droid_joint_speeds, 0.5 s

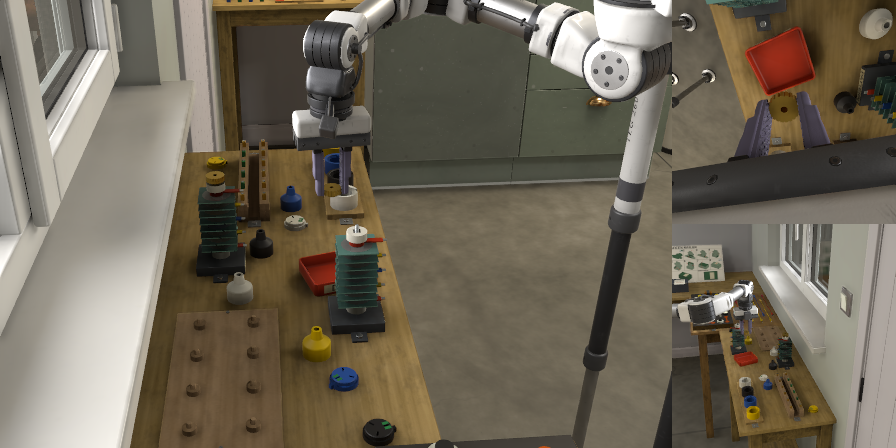R joints 48 101 -90 109 -79 87 -35, 706 58 169, 0 0 -100, 99 11 0, 27. Torso joints 656. Base. Camera 795 1219 737, -7 -87 -48, -100 8 0

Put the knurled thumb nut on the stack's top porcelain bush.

[-0.37, 0.03, 0.07, -0.06, 0.05, 0.07, -0.35, 0.84, 0.000, 0.000, 0.000, 0.000]
